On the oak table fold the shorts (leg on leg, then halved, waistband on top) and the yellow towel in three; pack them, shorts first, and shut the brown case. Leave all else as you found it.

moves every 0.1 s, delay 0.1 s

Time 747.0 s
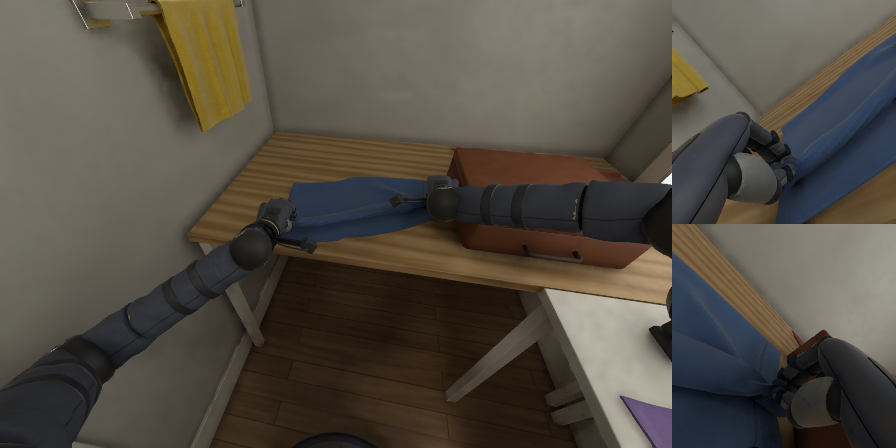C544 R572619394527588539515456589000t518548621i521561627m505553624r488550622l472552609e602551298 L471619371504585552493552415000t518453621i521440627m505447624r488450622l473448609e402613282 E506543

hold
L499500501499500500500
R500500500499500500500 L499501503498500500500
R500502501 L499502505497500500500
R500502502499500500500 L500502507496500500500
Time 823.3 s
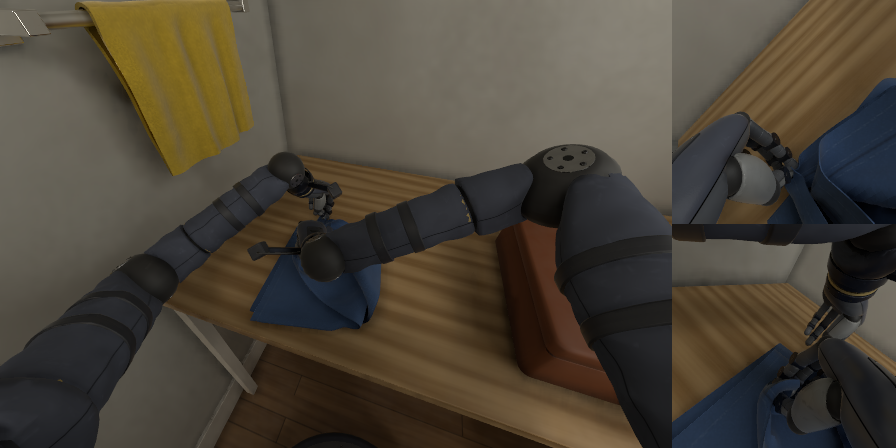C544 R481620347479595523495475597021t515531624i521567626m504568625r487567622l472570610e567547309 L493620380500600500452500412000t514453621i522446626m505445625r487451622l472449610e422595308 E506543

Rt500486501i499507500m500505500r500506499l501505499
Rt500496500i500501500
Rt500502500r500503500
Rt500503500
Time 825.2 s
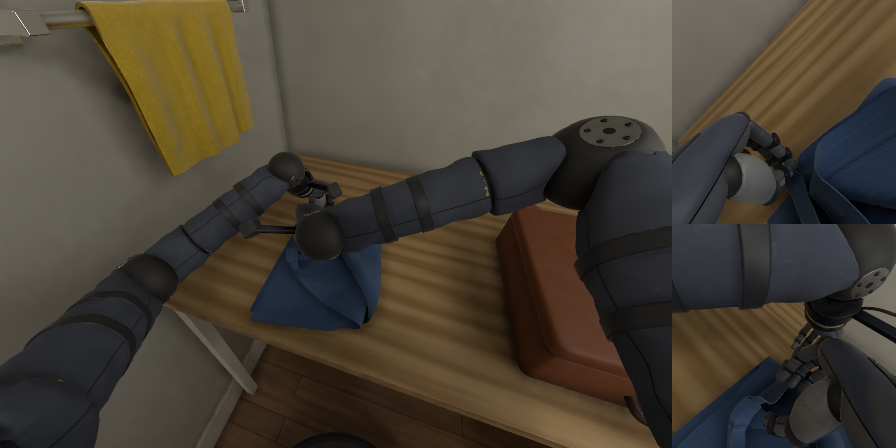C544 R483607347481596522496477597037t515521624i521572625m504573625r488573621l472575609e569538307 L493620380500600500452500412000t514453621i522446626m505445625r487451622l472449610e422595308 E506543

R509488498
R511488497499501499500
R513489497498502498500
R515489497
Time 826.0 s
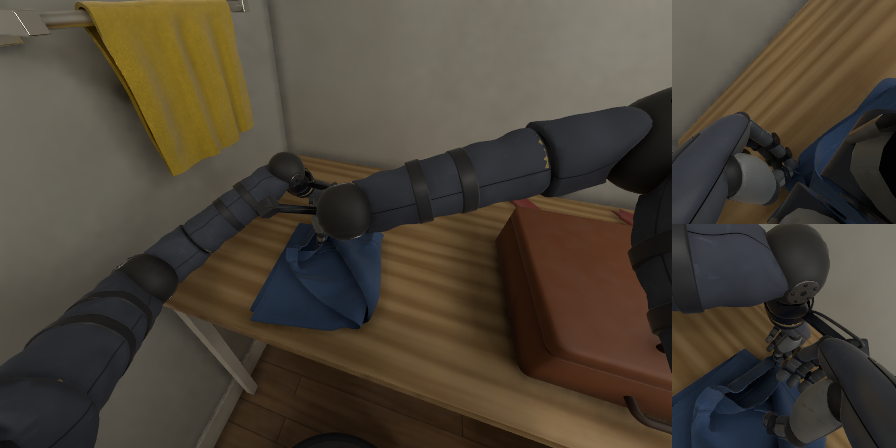C544 R495598344486597518498481598037t515521624i521572625m504573625r488573621l472575609e579530302 L493620380500600500452500412000t514453621i522446626m505445625r487451622l472449610e422595308 E506543

R524493494499502499500
R526494494499502498500
R526495494498501498500
R525497495498501498500e522492488
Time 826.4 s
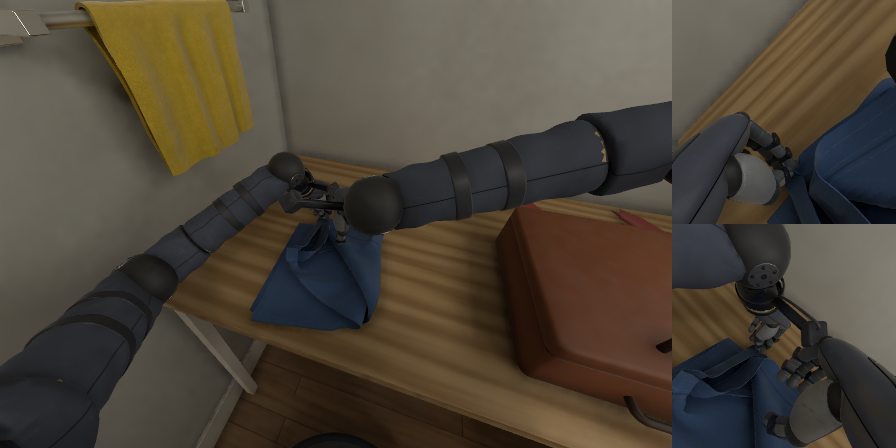C544 R506596342489598516500483599037t515521624i521572625m504573625r488573621l472575609e589528298 L493620380500600500452500412000t514453621i522446626m505445625r487451622l472449610e422595308 E506543

R523498495
R518499496499501499500
R512499498
hold
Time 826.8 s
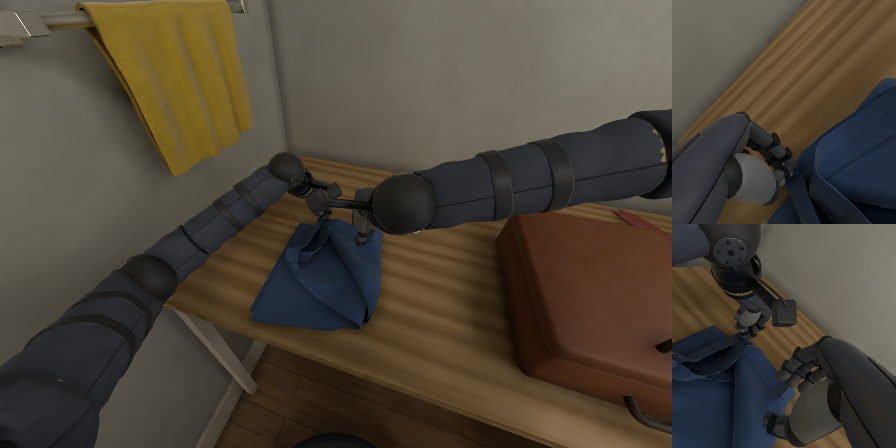C544 R514595340490598515501485599037t515521624i521572625m504573625r488573621l472575609e595526295 L492620380500600500452500412000t514453621i522446626m505445625r487451622l472449610e422595308 E506543

R502500500
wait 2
Lt507468480
Lt505476486i498518491m499507496r500496500l500497500
Lt502498498i499501497m499496499r500492500l499489501
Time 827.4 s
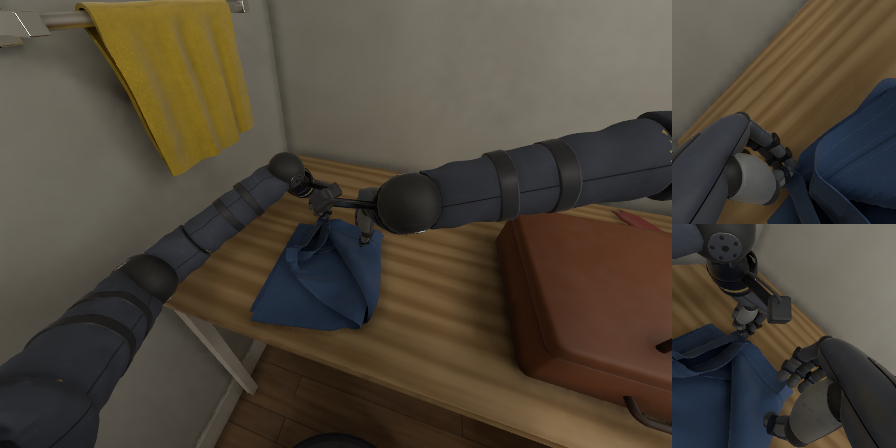C544 R515595340490598515501485599037t515521624i521572625m504573625r488573621l472575609e595526294 L493620380500600500452500412000t514453621i521445626m505445625r487450622l472449610e422595308 E506543

Lt502519503i500488500m499487501r500482500l500485500
Lt502525504i501486500m500486501r501486500l501487500
Lt502525503i500487500m500489500r501491499l501492499
Lt500511501i500494500m500496500r500494500l500493499
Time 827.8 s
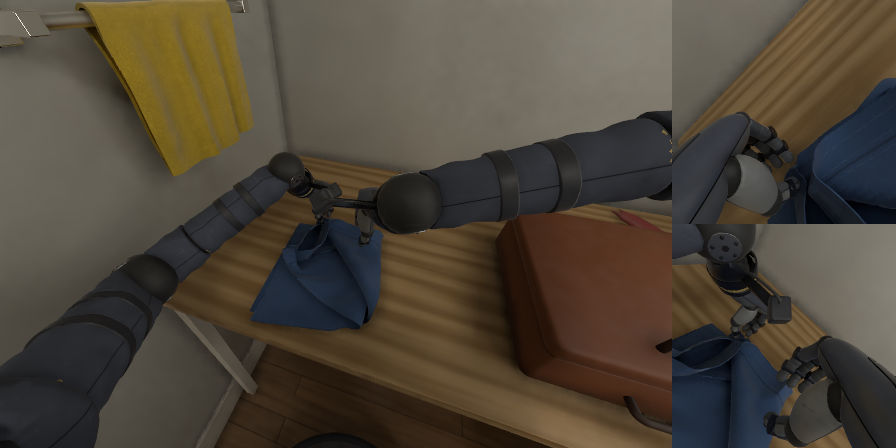C544 R515595340490598515501485599037t515521624i521572625m504573625r488573621l472575609e595526294 L493620380500600500452500412029t515475624i521431625m504430625r488434622l472433610e422595308 E506543

Lt500502500i500499500
hold
Lr500499500
Lt500499500
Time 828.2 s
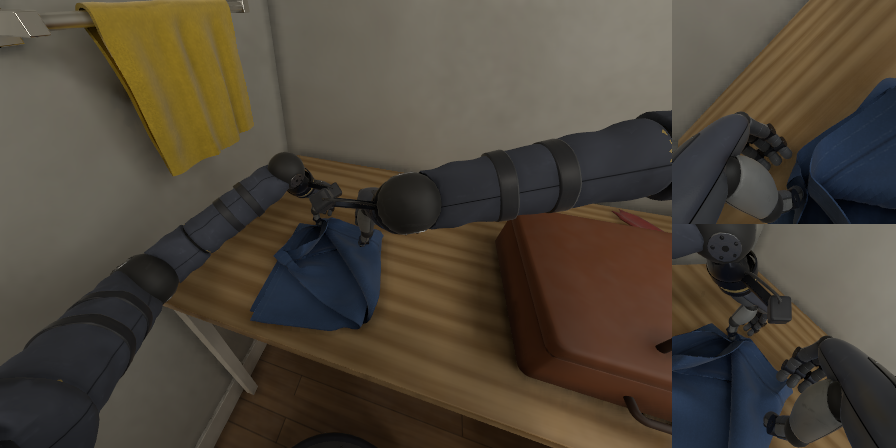C544 R515595340490598515501485599037t515521624i521572625m504573625r488573621l472575609e595526294 L493620380500600500452500412032t515477624i521430625m504430625r487430622l472428609e422595308 E506543

hold
hold
L500496500t500501500i500499500r500499500l501499500
L500492501t500503500i500497500m500498500r500497500l501497500
L500485502501500499500
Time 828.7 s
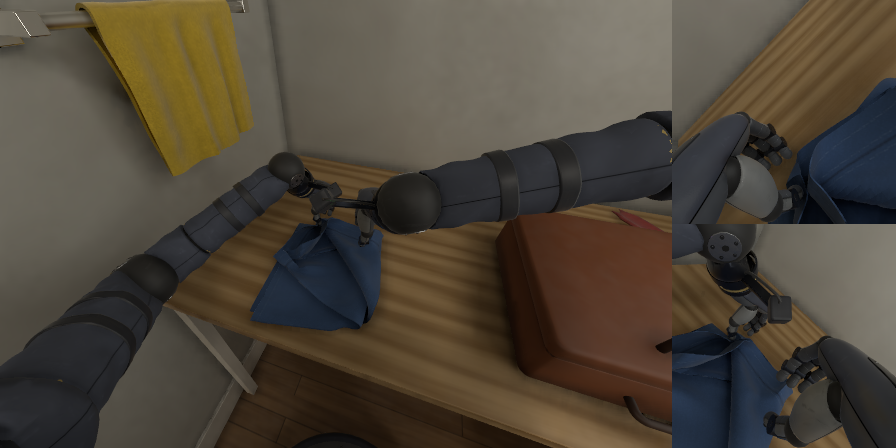C544 R515595340490598515501485599037t515521624i521572625m504573625r488573621l472575609e595526294 L492619380500600500452500412032t515477624i521430625m504430625r487429622l472428609e422594309 E506543

L500481503502500499500t500504500i500496500m500496500r500496500l500496500
L499478503
L500478503501500499500t500504500i500497500m500496500r500496500l500496500
L500478503501500499500i500498500
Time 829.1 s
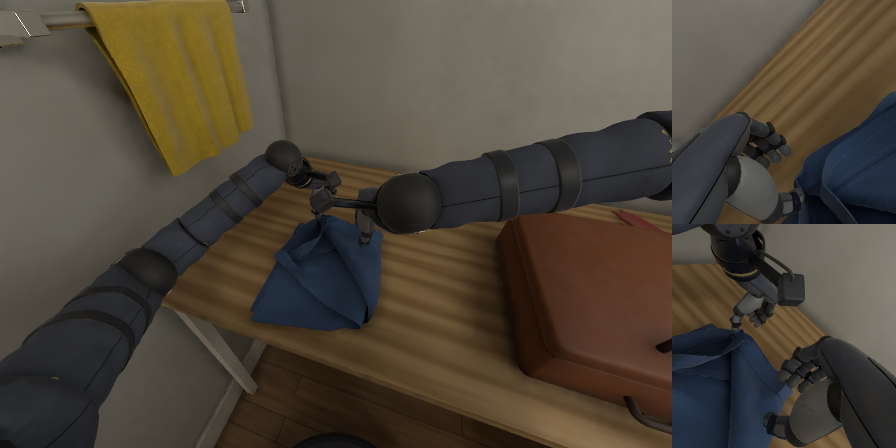C544 R515595340490598515501485599037t515521624i521572625m504573625r488573621l472575609e595526294 L492611381501600502452503413040t515481624i521425625m504425625r487425622l473423609e422591310 E506543

L500480503502500499500t500503500i500498500m500497500l500497500
L499484503i500498500r500499500
L499489502
L500494501
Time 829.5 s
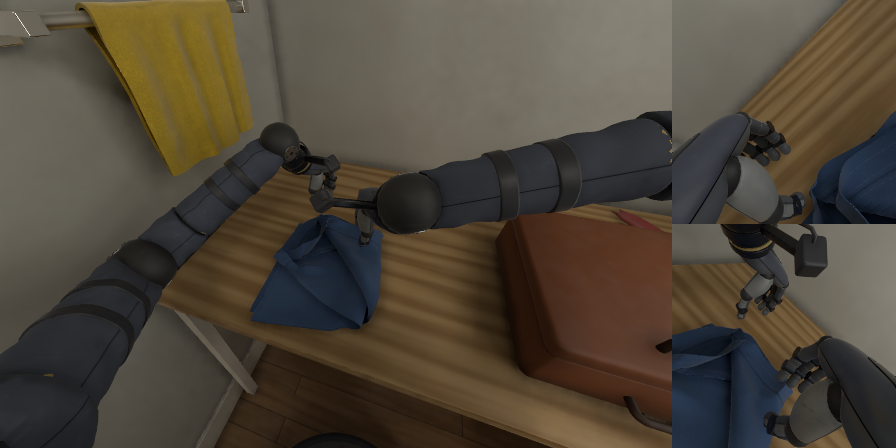C544 R515595340490598515501485599037t515521624i521572625m504573625r488573621l472575609e595526294 L492604382502600504452505413046t515484624i521423625m504422625r487422622l473420609e423588312 E506543

hold
hold
hold
B497500500
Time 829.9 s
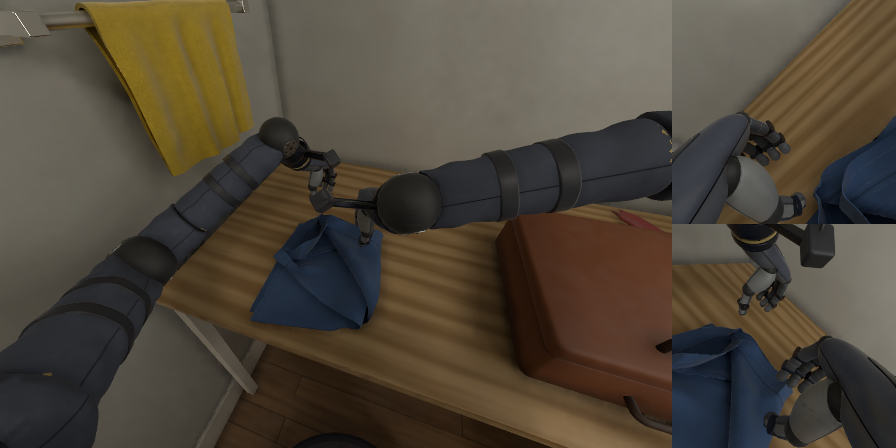C544 R515595340490598515501485599037t515521624i521572625m504573625r488573621l472575609e595526294 L492603382502600504452505413047t515484624i521422625m504422625r487422622l473420609e423588312 E506543

B486500500
B470500500
B456500500
B448500500
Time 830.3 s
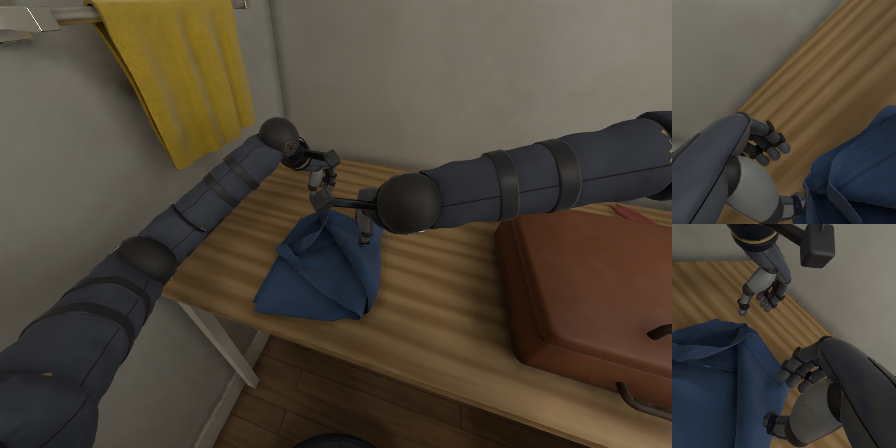C544 R515596339490598514501486599037t515521624i521572625m504573625r488573621l472575609e595526292 L492604382502600503452504413047t515484624i521422625m504422625r487422622l473420609e423588310 E506543

R499497494 B448500499
B455500499
B469500499
L500504504 B485500500
